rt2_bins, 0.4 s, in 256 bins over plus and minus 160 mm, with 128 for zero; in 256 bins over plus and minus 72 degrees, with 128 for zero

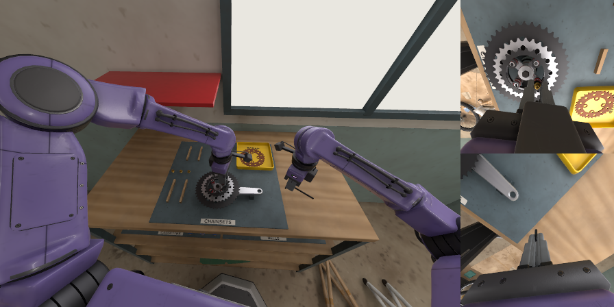R 470 -129 124, 0 0 -100, 89 -45 0, 4. L 470 121 89, 0 -1 -100, 100 -6 0, 15. Base. Head 13 46. Camera 129 17 599, 68 15 -72, 22 -98 0

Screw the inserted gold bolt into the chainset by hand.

0 128 128 128 128 128 128 255 128 128 128 128 128 106 254 128 128 128 128 128
